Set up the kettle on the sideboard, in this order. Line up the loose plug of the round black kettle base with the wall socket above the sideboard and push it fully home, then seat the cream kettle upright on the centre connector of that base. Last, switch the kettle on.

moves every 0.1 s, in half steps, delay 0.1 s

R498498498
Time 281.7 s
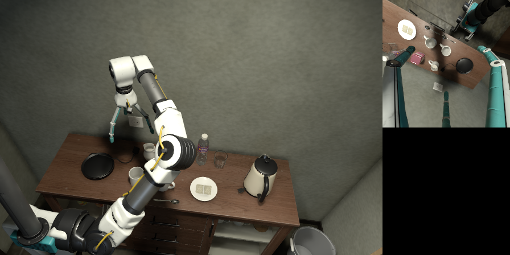C546 R448705445500600500401500517175t500404700i583548700m417548700e496654373

B501497500
B503488501
R500498498 B505476503
B508464504
B510454505
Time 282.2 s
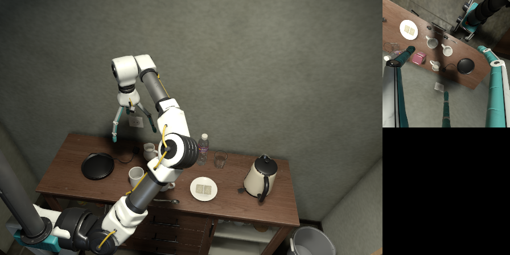C546 R454705446501600500401501516175t500404700i583548700m417548700e506655374

B512446506
B514442507
B514440507
B514440507
B514442507
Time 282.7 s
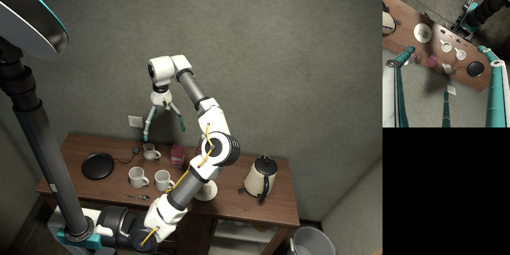C546 R487705449500600500401500513175t500404700i583548700m417548700e538655379

B513447506
B511454505
B508462504
B506472503
B504484502
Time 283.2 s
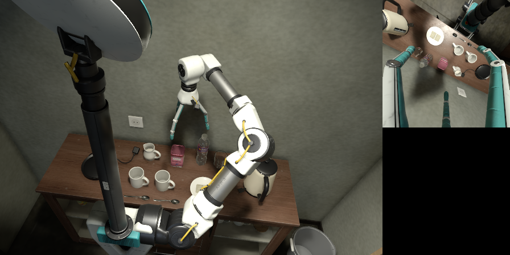C546 R508706452499600500401499512175t500404700i583548700m417548700e557654383

hold
hold
hold
hold
hold
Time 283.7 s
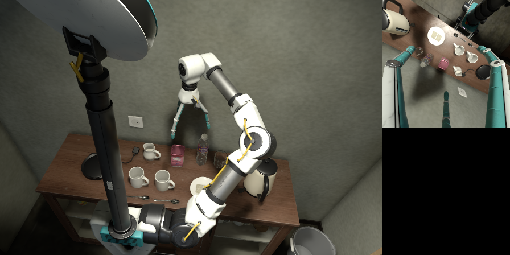C546 R508705453500600500401500511175t500404700i583548700m417548700e560654384

hold
hold
hold
hold
hold
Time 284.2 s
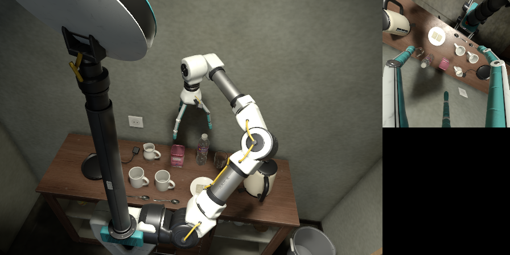C546 R510705453500600500401500511175t500404700i583548700m417548700e562654384

R494502498500496498500t500504500i496498500m504498500
R490506500500492498500t500510500i491495500m508495500e507514516
R482516505500484496500t500512500i490494500m510494500e505522530
R474524509498474494500t500511500i491495500m510495500
R467534513498464492500t500511500i491495500m510495500
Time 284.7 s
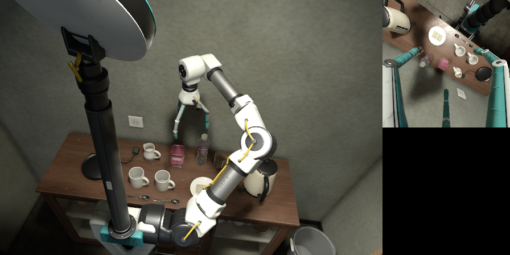C546 R508707454501600500400501506156t500416700i573542700m427542700e562656386

R459542516498458490500t500511500i491495500m509495500
R453546518498452490500t500511500i491495500m509494500
R453548518498450490500t500511500i491494500m509494500
R453550518498450490500t500511500i490494500m509494500
R453550518498450490500t500511500i490494500m510495500
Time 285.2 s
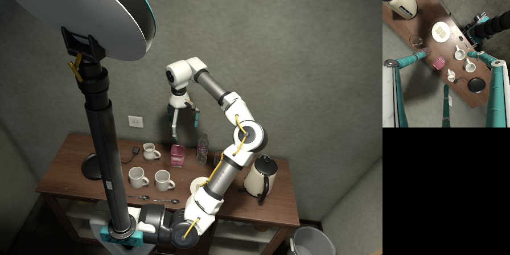C546 R501716457508600499403508475120t500434700i558533700m442533700e557658394

R453550518497450488500t500511500i490495500m510495500
R453552518497448488500t500511500i490495500m510495500
R453550518500448490500t500511500i490494500m510494500
R453552518498448490500t500512500i490494500m510494500
R453550518498450490500t500512500i490494500m510494500
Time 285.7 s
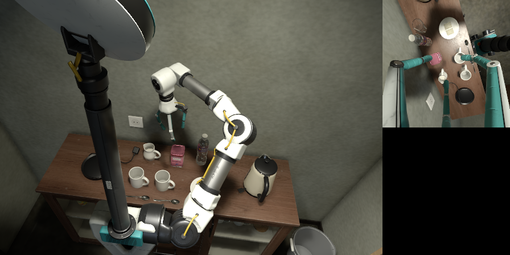C546 R492728462516599502421514440079t500455700i540523700m460523700e549661405

R453550518498450490500t500505499i493496499m506496499e463512536
R453550518499450488500t500520496i475485494m525485494
R453550516499448488500t500501500i498499500m502498500
R453550516497448488500
R453552516498448490500
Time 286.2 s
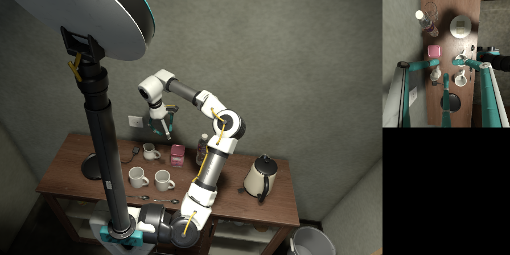C546 R484737466522597506445518418048t500468699i526515698m474514698e542662411

R453552518498450490500
R455552516498450490500
R455550516498450490500
R455550516498450490500
R455550518500448490500
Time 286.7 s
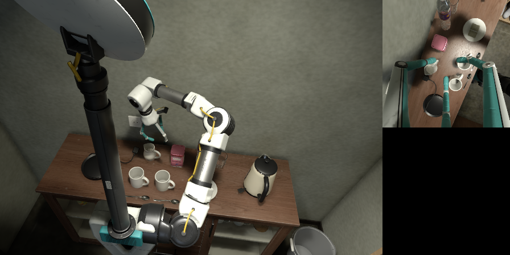C546 R475748470526596512478518404062t500463699i532519699m468518699e535666418

R453552516500448490500
R453552516499448488500
R453554518497450488500
R453554518497450488500e461526528
R453556518498450490500e463526526
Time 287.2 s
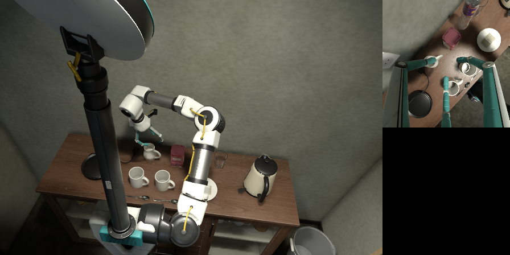C546 R466758475527594520514517403062t500463699i532519699m468518699e527671424

R451556518498448490500
R451558518498448490500
R449560520498448490500
R447562522500450490500
R445564522500450490500
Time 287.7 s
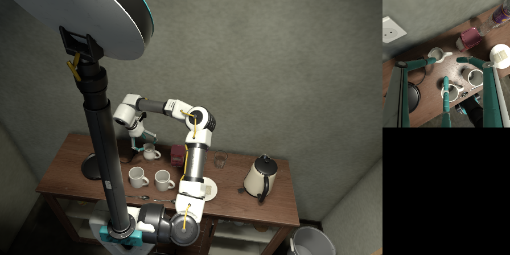C546 R456772480525592529552512415062t500463699i532519699m468518699e517678430

R443566524498448490500
R441572525497448488500
R437576529497448488500
R433580529500450490500
R431582531500450490500
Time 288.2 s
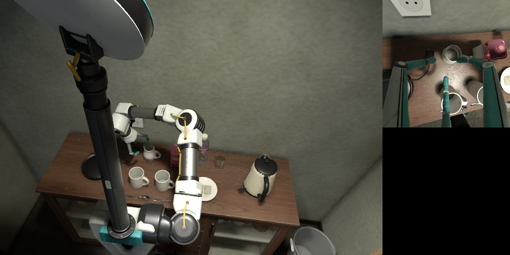C546 R445785485522591534577506436062t500463699i532519699m468518699e510686434

R435578527500454492500
R443566524500460492500
R457550518500470494500
R470534511500480496500
R484518505
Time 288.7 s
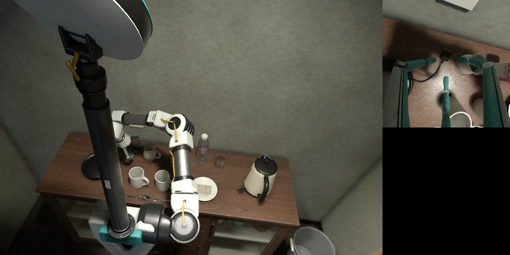C546 R434799491517591539592500460062t500463699i532519699m468518699e500696438

hold
R496500500
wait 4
R498496496
hold
hold
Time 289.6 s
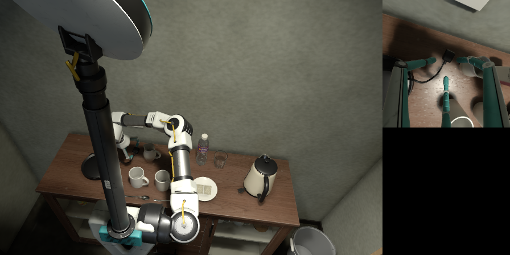C546 R432800492516591539593500463062t500463699i532519699m468518699e499698438

hold
R498498498
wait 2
R502506504500496500500
R508514512498494500500t500503500i498499500m503499500
R519532525496490502500t500502500i497498500
R525546535496488502500t500508498i490494498m510495498e522536511
R524554539496490502500t500503500i497498500m502499500
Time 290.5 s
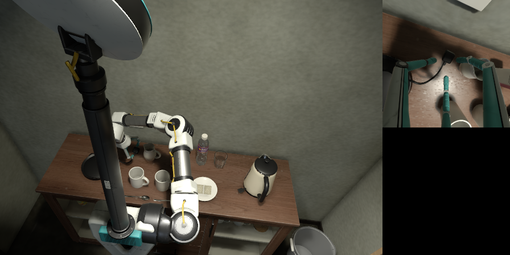C546 R433802493514591539594500465058t500465700i531518700m470517700e500700439

R516552535t500506499i494496499m507496499
R509544528t500498501i503502501m497501501
R507532520
R502520510m496502501
hold
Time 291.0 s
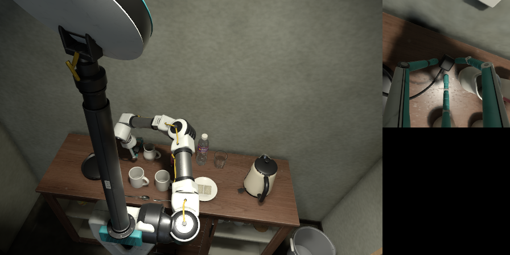C546 R437812500512592538595500469053t500468699i531518699m473515699e502707441

hold
Rt500503500m503499500
Rt500505500i499500500m505498500
Rt500500501
R498500498t500499500i500499500m504497500
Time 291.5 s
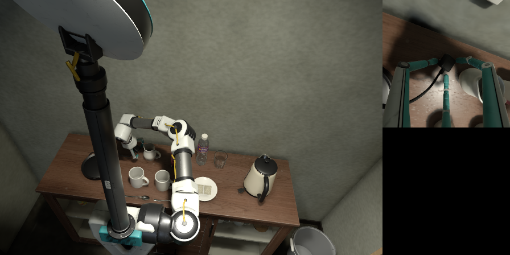C546 R437813501512592538595500469051t500469700i531519700m475514700e502708441

Rm504497500
Rm504497500
Rm505498500
Rm505498500
Rm505498500
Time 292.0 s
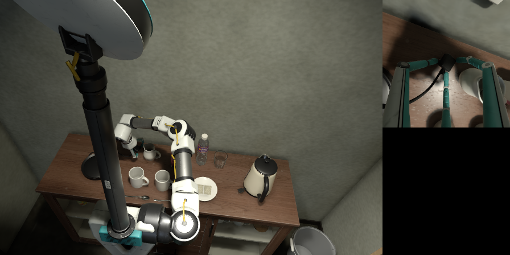C546 R437814501512592538595500469047t500468700i531518700m481511700e502708441

Rt500501500m501499500
Rt500508498i490495498m508495497
Rm509495497
Rt500508499i490495498m509494497
Rt500507499i489493498m511494497
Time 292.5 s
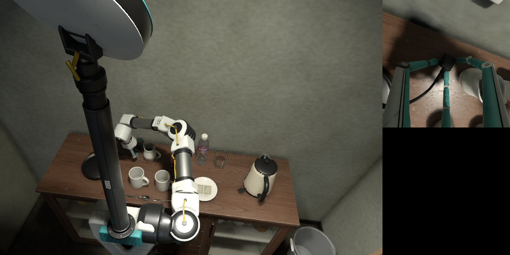C546 R437814501512592538595500469043t500470699i530518699m484509699e502708441

Rt500508498i487492497m512493496
Rt500510498i486491497m513494496
Rt500511498i484490496m514494495
Rt500511497i482489495m515493494
Rt500512497i480488495m517492494
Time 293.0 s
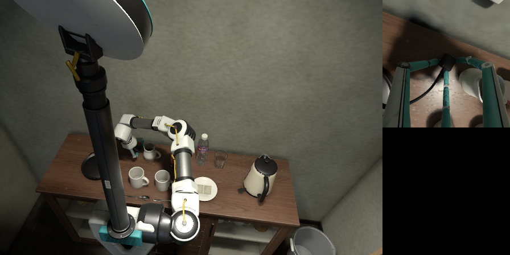C546 R437814501512592538595500469042t500471699i531518699m485508699e502708441

R498496498t500513496i479487494m518492493
R498488498t500514497i477486494m519491493
R498474498504500500500t500515496i476485493m520491492
R498452498508498498500t500516496i474484492m522490491
R498432496514496495500t500517496i473484492m523490491
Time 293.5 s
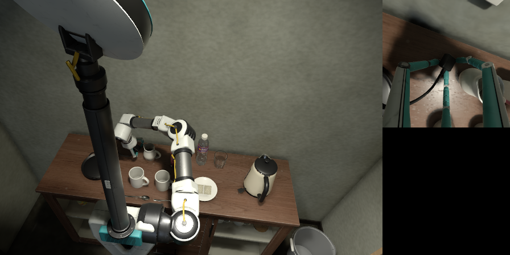C546 R437813501512592538595500469041t500472698i531518700m486508699e502707441

R496422496526494495500t500518495i471483490m524489490
R496424496536494492500t500519495i470482490m526489489
R496432496544492490500t500519495i468481489m527488489
R496442496546492490500t500520495i467480489m529488488
R496452498548490488500t500521494i466479487m530487487
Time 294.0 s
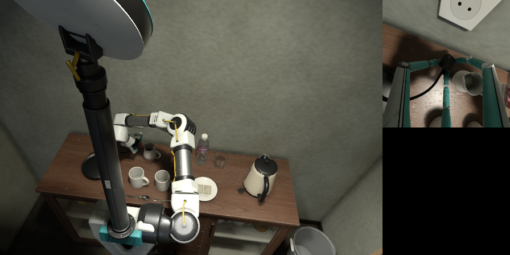C546 R437799502514583555596502473040t500473698i531518700m486508698e501695437

R496458498548490488500t500522493i464478486m531487486e455466482
R496466498550490488500t500523493i463477485m533487485e468498495
R496474500550490490500t500524493i461476485m534486485e478520505
R496482502550490490500i460475484m535485484e476538511
R496488502550492490500t500525493i458475483m537485483e477552515
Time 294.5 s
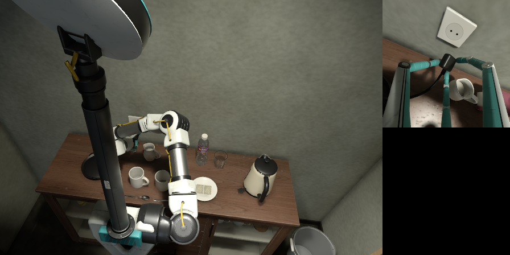C546 R437789504515556581598502481039t500474698i531518700m486508698e493690435

R496494502550492490500t500526492i457474482m538484482e467556513
R496500500548492490500t500527492i456474482m539484481e469562513
R496504500544490490500t500527491m540484480e472562511
R496504500538492492500
R496502500528494495500
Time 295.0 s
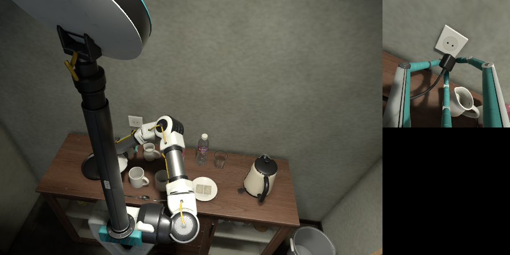C546 R436787506513529595599501487039t500474697i531518700m487508698e489699437

R498500498520496497500
R498498498512498497500
Rt500525493i455475481m540484480
hold
hold
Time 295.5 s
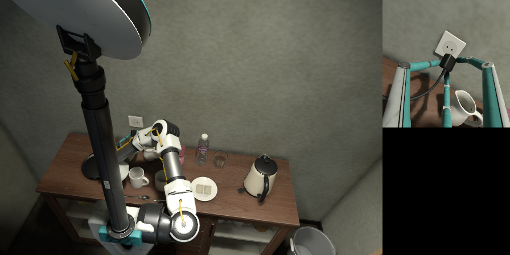C546 R436786506510516598599500489038t500475697i531518700m487509698e485704438

hold
R498500496498500498500
R498502496494500496500t500524493m541485480
R496506494488504493500
R496508492482506489500
R492512490473510483500i454476480
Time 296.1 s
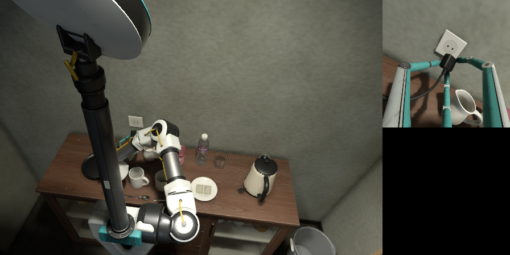C546 R436787506512518598599498489038t500476697i532518700m487510698e485704437

R490516488467512479500e506512504
R489518486463514478500e516526509
R489522486461514478500t500523494m541485480
R491522486459514476500
R489526486459514476500
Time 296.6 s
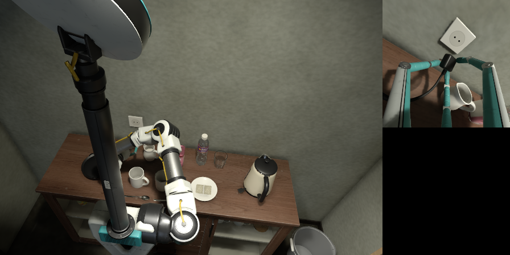C546 R435792503523536590597481482038t500476697i531519700m487510698e485706438

R487532487459514476500
R486538489461514478500e470550499
R488550489461514478500t501522494i453476480m541486480e472572501
R490560488461514478500e466580497
R492564490465512479500
